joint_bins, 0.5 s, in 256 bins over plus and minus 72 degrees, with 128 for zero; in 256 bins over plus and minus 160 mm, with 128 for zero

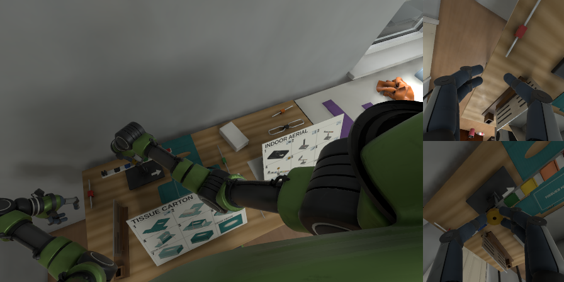R joints -37 25 75 15 -63 157, 546 163 933, -1 -1 -100, -53 -85 1, 20, tips 0 -19 145, 12 18 146, -12 19 146. L joints 43 10 89 40 -110 81, 437 458 891, 0 0 -100, 38 -92 0, 36, tips 0 27 145, 12 -26 146, -12 -26 146. Torso joints 719. Base. Camera 96 -22 1708, 47 -18 -87, -36 -93 0

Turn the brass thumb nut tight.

128 128 128 127 129 130 10 128 124 130 128 130 129 128 131 129 128 128 128 128 128 128 72 128 128 128 128 128 128 128 128 128 128 128 128 128
